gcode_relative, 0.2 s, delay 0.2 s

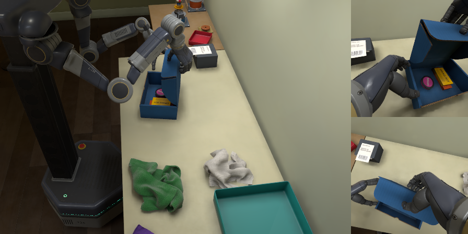R 529 10 216, -45 36 -81, 88 1 -48, 46, tips 15 16 124, 21 77 125, 4 78 125, -13 78 122, -28 79 109. L 463 137 92, -1 -71 -70, -100 -3 4, 80, tips 15 1 124, 21 -94 125, 4 -94 125, -12 -95 121, -28 -96 107. Base. Camera 591 -1181 1034, -4 72 -69, 100 6 0

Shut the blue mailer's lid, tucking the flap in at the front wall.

T1 G91 G1 X-6.4 Y0.5 Z-2.4 A-0.7 B-2.0 C0.5 S42.3
T2 G91 G1 X-0.7 Y-0.6 Z-5.6 A0.0 B0.0 C0.0 S79.8
